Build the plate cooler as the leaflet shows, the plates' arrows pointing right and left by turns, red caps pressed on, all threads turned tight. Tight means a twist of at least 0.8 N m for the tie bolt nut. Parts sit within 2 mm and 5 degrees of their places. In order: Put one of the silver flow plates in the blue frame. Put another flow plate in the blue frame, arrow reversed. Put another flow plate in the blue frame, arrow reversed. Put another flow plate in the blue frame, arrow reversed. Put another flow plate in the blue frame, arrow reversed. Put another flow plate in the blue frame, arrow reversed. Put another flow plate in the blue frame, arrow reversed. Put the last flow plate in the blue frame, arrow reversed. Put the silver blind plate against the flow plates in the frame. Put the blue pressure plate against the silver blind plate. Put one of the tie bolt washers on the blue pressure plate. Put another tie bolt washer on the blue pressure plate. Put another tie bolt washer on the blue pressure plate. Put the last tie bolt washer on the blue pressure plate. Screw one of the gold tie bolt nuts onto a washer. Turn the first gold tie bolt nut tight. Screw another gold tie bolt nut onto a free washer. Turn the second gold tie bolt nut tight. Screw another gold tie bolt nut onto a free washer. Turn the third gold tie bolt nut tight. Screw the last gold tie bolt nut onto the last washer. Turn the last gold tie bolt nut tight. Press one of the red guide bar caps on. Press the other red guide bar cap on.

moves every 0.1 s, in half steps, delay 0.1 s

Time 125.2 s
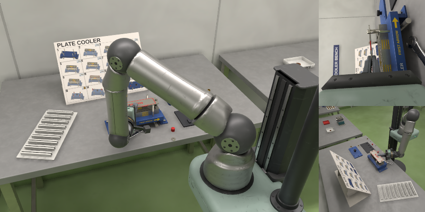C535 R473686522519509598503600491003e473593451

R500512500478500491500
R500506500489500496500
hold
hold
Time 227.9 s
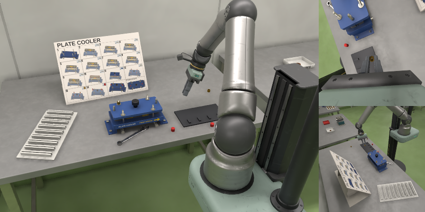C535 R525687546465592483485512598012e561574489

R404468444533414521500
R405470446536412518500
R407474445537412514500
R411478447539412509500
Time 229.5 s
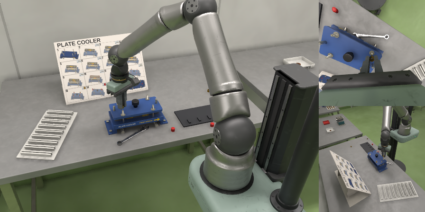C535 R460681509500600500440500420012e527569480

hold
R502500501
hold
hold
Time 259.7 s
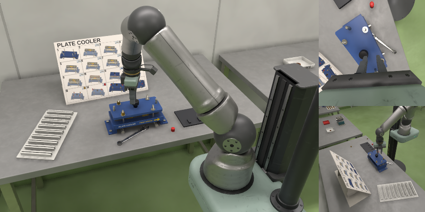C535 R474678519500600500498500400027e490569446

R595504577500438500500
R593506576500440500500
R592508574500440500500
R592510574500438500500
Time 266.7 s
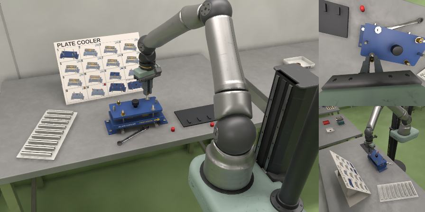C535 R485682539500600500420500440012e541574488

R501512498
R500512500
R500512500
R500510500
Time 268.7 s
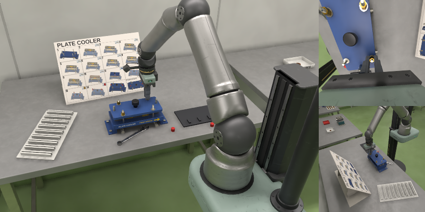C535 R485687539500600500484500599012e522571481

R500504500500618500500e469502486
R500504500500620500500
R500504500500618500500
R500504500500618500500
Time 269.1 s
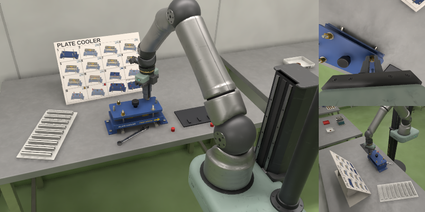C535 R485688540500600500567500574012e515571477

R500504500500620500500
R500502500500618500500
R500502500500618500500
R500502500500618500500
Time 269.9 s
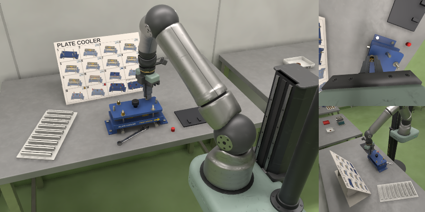C535 R485688540500600500557500418012e499575468

R501502498500616500500
R500502500500616500500
R500502500501618498500
R500502500501618498500
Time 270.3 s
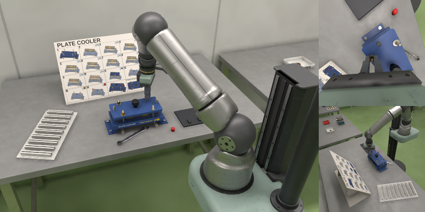C535 R485688539500600500471500404012e491579464

R500502500500608500500
R500502500500566500500
R500502500501524498500
hold
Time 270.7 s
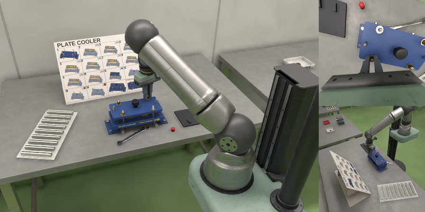C535 R485688539500600500420500440012e485584461

hold
R500502500500498500510
hold
hold
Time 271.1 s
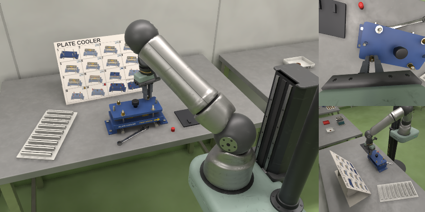C535 R485688539500600500420500440022e485584461

hold
R500500500500492500500
R502500501500450500500
R502498501500406500500
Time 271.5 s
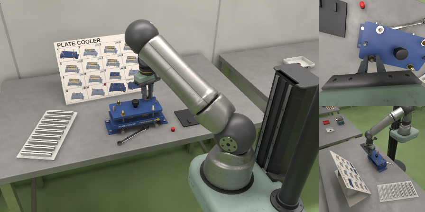C535 R485688539500600500425500434022e485584461

R501498503500388500500
R499500502500384500500
R497500501500382500500
R500500500500384500500
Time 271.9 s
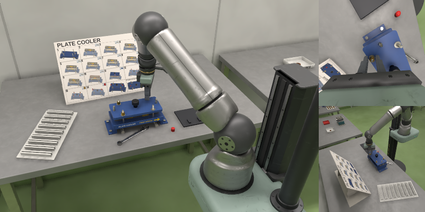C535 R485688539500600500501500400022e491579464

R500498500499384502500
R500500500498384499500e543482523
R499500502500384500500
R497500501500384500500
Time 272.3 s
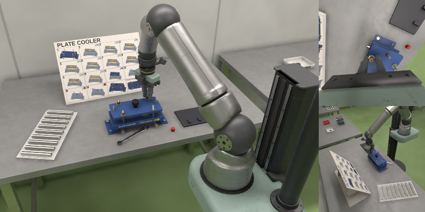C535 R485688540500600500579500438022e500575469

R498498499500382500500
R498500499498384499500
R500500500498384499500
R500500500500384500500
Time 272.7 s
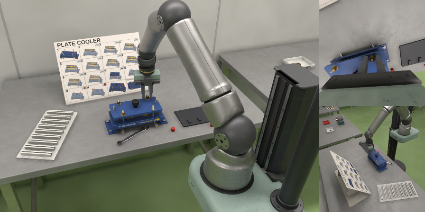C535 R485688540500600500597500523022e508572473

R501500498499384502500
R501500498500384500500
R500500500500384500500
R500500500500384500500
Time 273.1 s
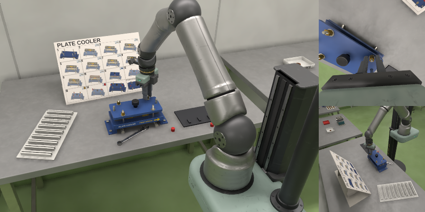C535 R485688539500600500543500590022e516571477

R502500501500384500500
R501500498500382500500
R501500498500384500500
R500500500498384499500
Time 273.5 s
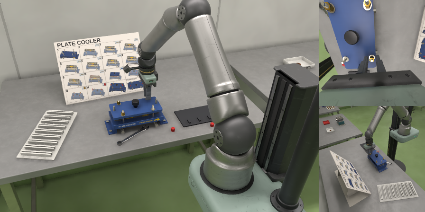C535 R485688539500600500456500590022e523571481

R500500500498384499500
R500500500500384500500
R500500500499384502500
R500500500499384502500
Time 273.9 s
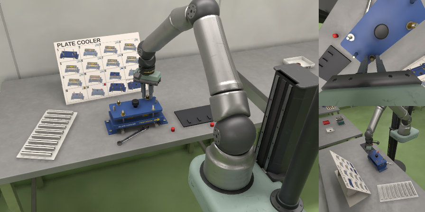C535 R485687539500600500402500522022e531573485

R502500501500382500500
R500500500500390500500e539516521
R500500500500434500500
hold
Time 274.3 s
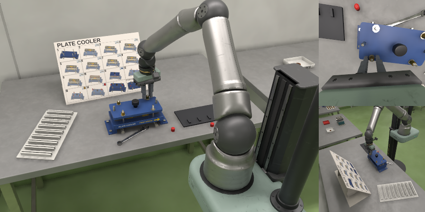C535 R485688539500600500418500443022e539576490

R498500499500498500500
hold
R500500500500500500478
hold
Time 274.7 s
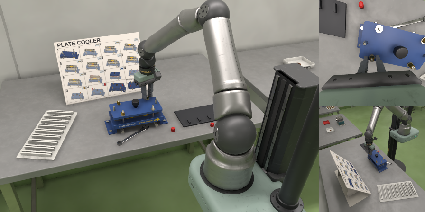C535 R485688540500600500420500440022e540577490

R500500500
hold
R500500500500508500500
R500500500500550500500
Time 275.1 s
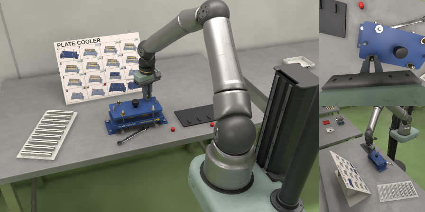C535 R485687539500600500419500441012e540576490

R500500500500594500500
R500500500500614500500
R500500500500616500500
R500500500500616500500
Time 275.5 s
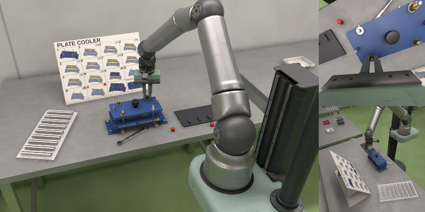C535 R485687539500600500400500507012e535574487

R500500500500616500500
R500500500500616500500
R500502500501616498500
R500502500501616498500
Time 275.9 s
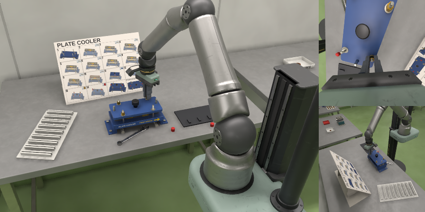C535 R485688539500600500443500582012e527572483

R500502500500616500500
R500502500500616500500
R500502500501618498500
R500502500501616498500
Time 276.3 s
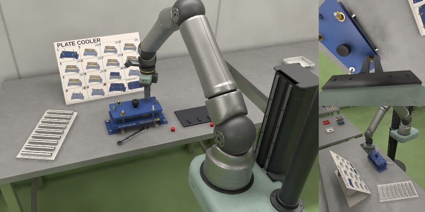C535 R485688539500600500529500596012e519571479

R500502500500616500500
R500502500500616500500
R500502500500616500500e470506484
R500502500500616500500
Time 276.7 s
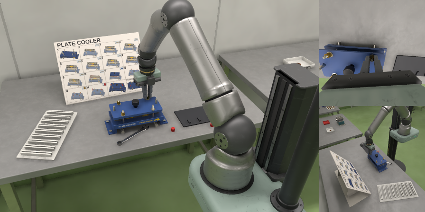C535 R485688539500600500593500537012e510572474

R500502500500616500500
R500502500501618498500
R500502500500618500500
R500502500500616500500
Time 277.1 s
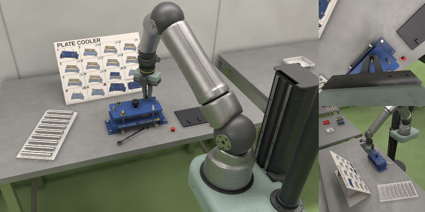C535 R485688539500600500587500450012e503574470

R500502500500616500500
R500502500500616500500
R500502500500616500500
R500502500500616500500
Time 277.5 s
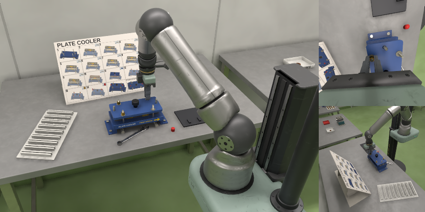C535 R485688539500600500515500401012e495577466

R500502500500616500500
R500502500500616500500
R500500500500608500500
R500500500500568500500
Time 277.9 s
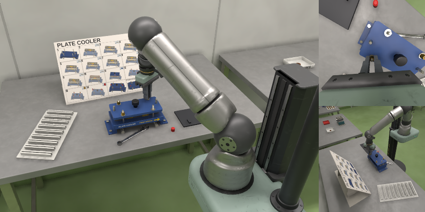C535 R485688539500600500433500426012e487582462

hold
hold
R500500500500500500500
hold
R500500500500500500510
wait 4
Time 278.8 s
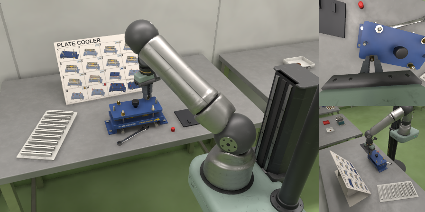C535 R485688539500600500420500440012e485584461

hold
R500500500500492500500
R500500500500450500500
R500500500500406500500
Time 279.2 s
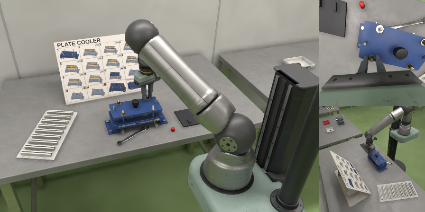C535 R485688539500600500425500434022e485584461

R502500501500386500500
R500500500500384500500
R500500500500384500500
R500500500500384500500
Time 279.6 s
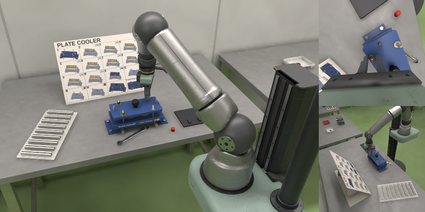C535 R485688539500600500501500400022e491579464

R500500500500384500500
R500500500500382500500
R500500500498382499500
R500500500498384499500
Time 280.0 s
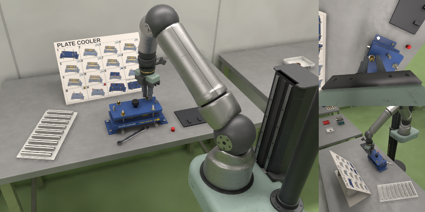C535 R485688539500600500579500438022e499575468

R500500500500384500500e543486523
R500500500500384500500
R500500500499384502500
R498500499499384502500
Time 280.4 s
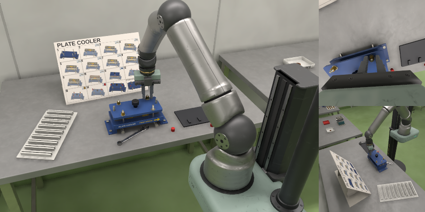C535 R485688540500600500597500523022e508572473

R502498501500384500500
R500500500500384500500
R500500500500384500500
R500500500500384500500
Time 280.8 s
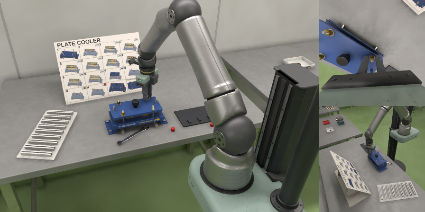C535 R485688539500600500543500590022e516571477

R500500500500384500500
R500500500500382500500
R500500500500384500500
R500502500500384500500
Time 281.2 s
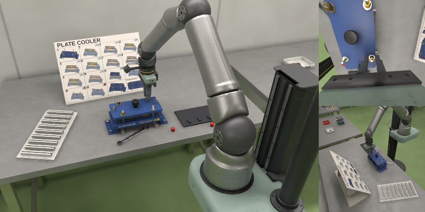C535 R485688540500600500456500590022e523571481

R500502500500384500500
R501500498500384500500
R500500500500384500500
R500500500500384500500
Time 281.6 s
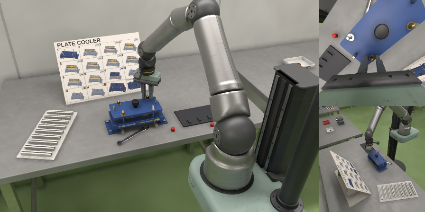C535 R485688539500600500402500521022e531573485

R500500500500384500500
R500500500500392500500
R500500500500434500500
R500500500498478499500
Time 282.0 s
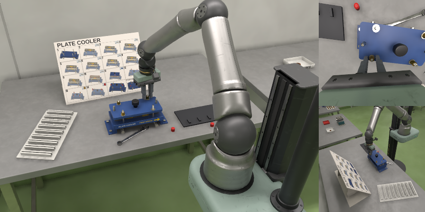C535 R485688539500600500418500443022e538576489

hold
hold
R500500500499502502478
hold
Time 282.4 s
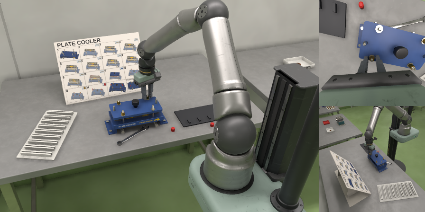C535 R485688539500600500420500440022e539576490

R502500501500500500500
hold
R500500500500508500500
R500500500500550500500
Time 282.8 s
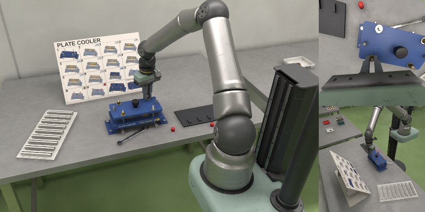C535 R485688539500600500419500441012e539576490

R500500500501594498500e475488486
R500500500501612498500
R500502500500616500500
R500502500501618498500
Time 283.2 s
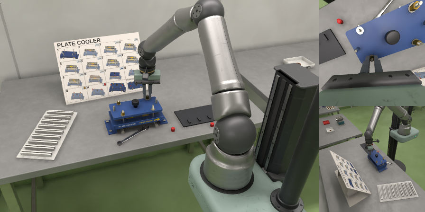C535 R485688539499600500400500507012e535574488

R500502500501616498500
R500502500500616500500
R500502500500616500500
R500502500501618498500
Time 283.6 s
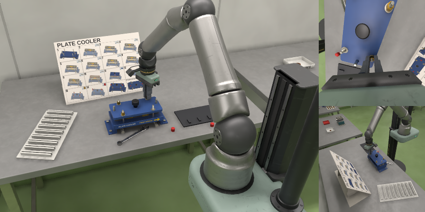C535 R485688539499600500443500582012e527572483

R500502500500616500500
R500502500500616500500
R500502500498616499500
R500502500498616499500
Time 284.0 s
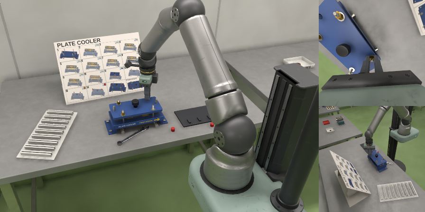C535 R485688539500600500529500596012e519571479

R500502500500618500500
R500502500500616500500
R500502500500616500500
R500502500500618500500
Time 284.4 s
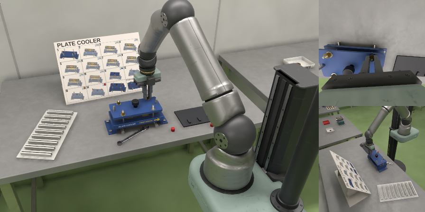C535 R485688539500600500593500537012e510572474

R500502500500616500500e470510484
R500502500498616499500
R500502500500616500500
R500502500500616500500
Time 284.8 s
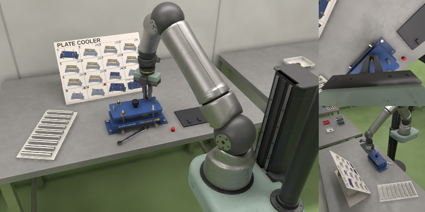C535 R485688539500600500587500450012e503574470

R500502500500616500500
R500502500500616500500
R500502500500616500500
R502502501500616500500
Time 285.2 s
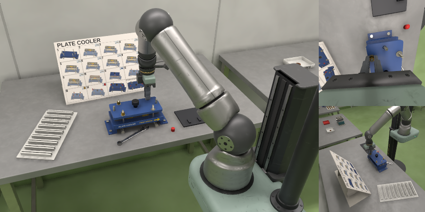C535 R485688539500600500516500401012e495577466

R500502500500618500500
R500502500500618500500
R500502500500608500500
R500500500501566498500
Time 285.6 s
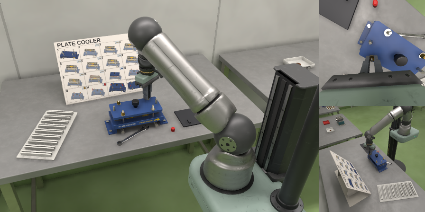C535 R485688539500600500433500426012e487582462

R500500500501522498500
hold
hold
R500500500500500500510
